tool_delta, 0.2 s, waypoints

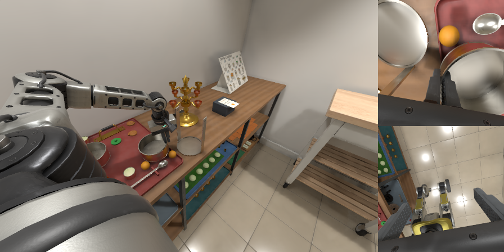R 348 57 32, 0 100 0, 71 0 -71, 110. L -105 449 469, 7 100 7, -90 9 -42, 4. Base. Head 45 38. Camera 1311, 0 62 79, 100 0 0

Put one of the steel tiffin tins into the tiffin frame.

R500501500 L499499485499500501496 B500500500 E496500
